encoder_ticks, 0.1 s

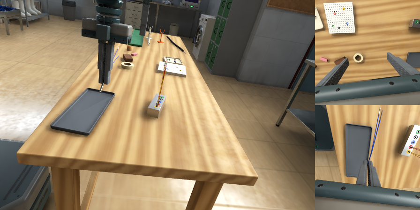R joints 98 29 -104 101 -87 84 -10, 605 -145 114, 0 -9 -100, 99 -16 1, 5. L joints 83 31 -64 81 80 -111 46, 698 231 211, 0 0 -100, 0 -100 0, 128. Torso joints 674. Camera 711 -744 381, 10 87 -48, 99 -2 16
3162,2381,868,3192,1061,3005,1930,5,2994,2403,1321,2965,2956,786,2574,128,674

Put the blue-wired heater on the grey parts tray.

3170,2398,806,3294,1033,3040,1994,6,2996,2402,1321,2964,2956,784,2574,128,672
